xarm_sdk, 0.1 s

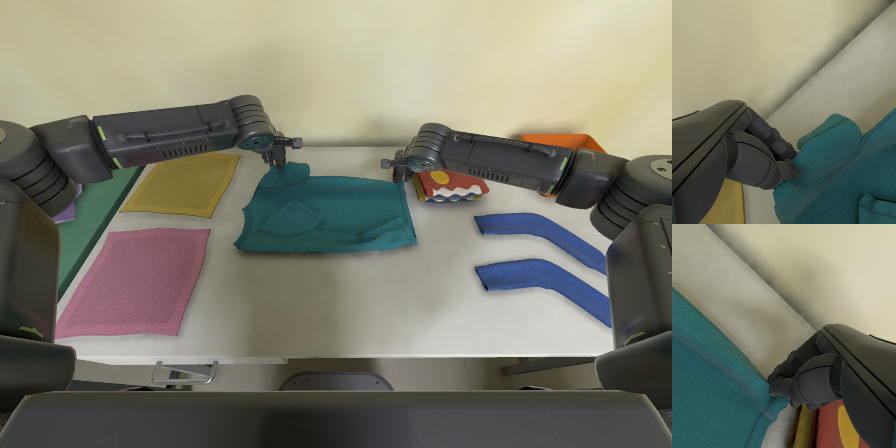R 611 -165 833, 0 0 -100, 100 0 0, 0, tips 14 38 105, 19 44 106, 4 43 106, -11 38 102, -23 40 92. L 614 137 883, 1 0 -100, -100 0 -1, 0, tips 12 -32 105, 18 -42 105, 4 -41 106, -11 -38 102, -23 -40 92. Base. Head 0 54. Camera 127 0 1307, 58 0 -81, 0 -100 0
right.set_servo_cartesian([610.9, -165.4, 832.5, -180.0, -0.1, 89.9])
right.set_gripper_position(0)
right.move_thumb(13.7, 37.9, 104.6)
right.move_index(19.1, 44.3, 106.2)
right.move_middle(4.1, 42.7, 105.7)
right.move_ring(-10.7, 38.2, 102.4)
right.move_little(-22.8, 40.1, 91.9)
left.set_servo_cartesian([613.5, 136.5, 882.6, -179.6, 0.2, -89.8])
left.set_gripper_position(0)
left.move_thumb(11.8, -32.2, 104.7)
left.move_index(18.1, -41.6, 105.3)
left.move_middle(3.6, -41.1, 106.2)
left.move_ring(-10.6, -38.0, 102.1)
left.move_little(-22.8, -40.1, 91.8)
base.move(0.0, 0.0, 0.0)
head.move(-0.1, 54.3)

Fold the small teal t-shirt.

right.set_servo_cartesian([598.8, -165.6, 833.8, -179.9, -0.1, 89.9])
right.move_thumb(18.7, 76.1, 78.8)
right.move_index(14.6, 19.1, 92.8)
right.move_middle(4.8, 31.1, 99.4)
right.move_ring(-10.7, 38.2, 102.3)
right.move_little(-22.7, 40.1, 91.9)
left.set_servo_cartesian([579.9, 136.9, 880.6, -180.0, 0.2, -89.9])
left.set_gripper_position(2)
left.move_thumb(18.7, -71.5, 79.2)
left.move_index(14.5, -18.4, 92.5)
left.move_middle(4.4, -27.6, 98.6)
left.move_little(-23.1, -40.8, 91.8)
base.move(-0.2, 0.0, 0.0)
